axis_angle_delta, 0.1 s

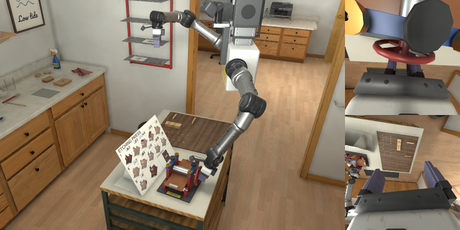R 545 -87 625, 0 0 -100, 0 -100 0, 94. L 231 619 95, 28 -12 -95, -38 -92 0, 25. Base. Camera 343 1841 1195, 4 -86 -50, -100 -6 1

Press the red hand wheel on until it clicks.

right position: -0.1 0.0 -0.1
left position: -0.4 0.2 0.0; rotation: 0.18 0.98 0.03 0.3; gripper: 0.0
base: 0.0 0.0 0.0
